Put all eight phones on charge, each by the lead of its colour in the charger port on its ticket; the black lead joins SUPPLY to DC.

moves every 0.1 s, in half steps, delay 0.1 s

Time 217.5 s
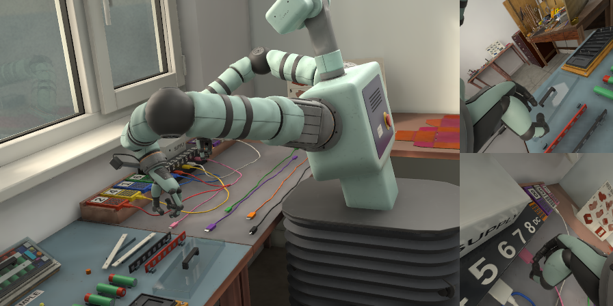C517 R467632660493599489541513590000t511536592i515546593m505538552e522551665 L455616511490599486418500557009t514476590i514445592m505464563e470546473

hold
hold
hold
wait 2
R494500508t511525476i507474474m500499501
R502500506t508514488i504485487m500500502
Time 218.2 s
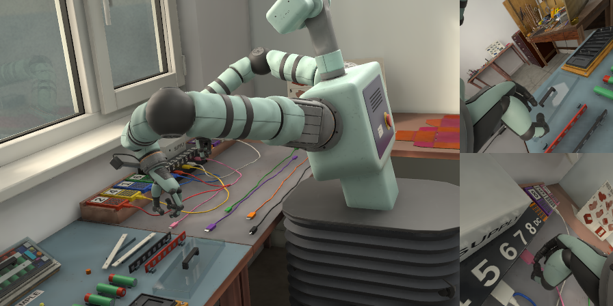C517 R466632660493599489541513590000t509536591i515546593m505538552e521551665 L455616511490599486418500557009t514476590i514445592m505464563e470546473

R505500503t505496498i500502497m500499505
R507498502t504488500i499509499m500499509
Rt505487501i499511499
R506492498t505488501i499509501
R509478497t502496500i500503500
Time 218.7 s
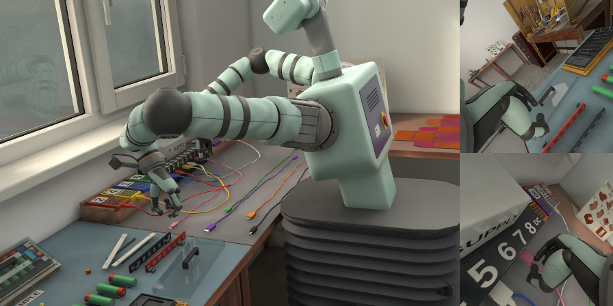C517 R467632660492599489541513590004t513527591i515552591m505536560e522550666 L454616511491599486418500557009t514476590i514445592m505464563e470546473

R514466491500498500500m500500501
R517458475502492499500t499502500
R514458455502484499500
R504472435503476501500t499501500e492484482
R497488421503470503500
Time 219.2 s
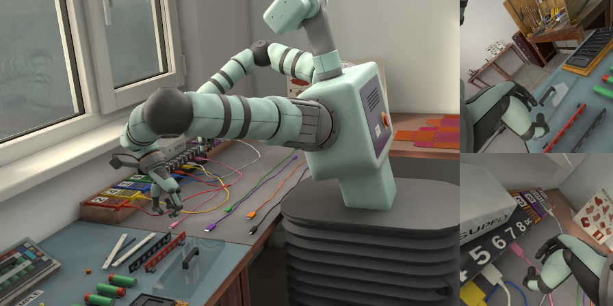C517 R470624654493599490535512593010t515523591i515555591m505536562e524543665 L455616511491599486418500557009t514476590i514445592m505464563e470546473

R495496417503466503500
R495496415503464501500
R495496417503466501500
R495498417501466504500
R493498418499466504500
